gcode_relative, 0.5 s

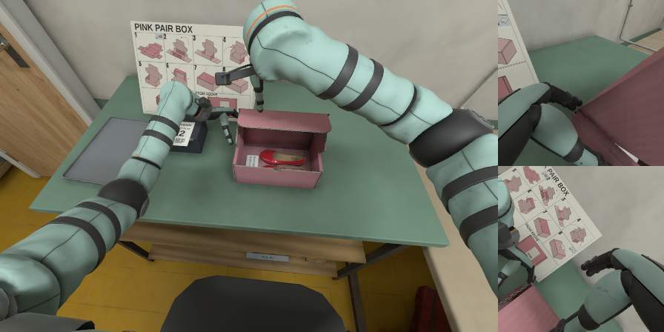R 524 31 1120, 18 0 -98, 97 17 18, 81, tips 13 -10 103, 18 89 104, 4 90 105. L 572 84 931, -42 -61 -67, -89 44 17, 81, tips 13 11 103, 18 -85 105, 3 -89 106. Base. Head 6 50. Camera 112 8 1407, 58 6 -81, 10 -100 -1

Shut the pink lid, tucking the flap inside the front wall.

T1 G91 G1 X-15.2 Y0.7 Z-29.0
T2 G91 G1 X-7.9 Y0.5 Z-0.5
